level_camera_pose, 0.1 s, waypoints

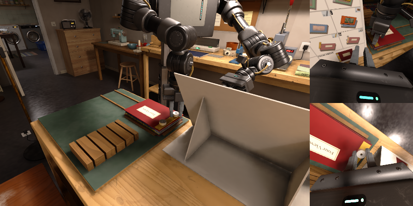R 86 358 563, 0 100 0, 100 0 2, 25. L 226 278 542, -80 48 -35, -32 15 94, 15. Base. Camera 413, 0 48 88, 100 0 0
R521590391500600500600500502025 L556569386420548465468515594015 B500500500

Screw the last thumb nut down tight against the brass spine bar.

R522590391500600500568500573031 L557570386
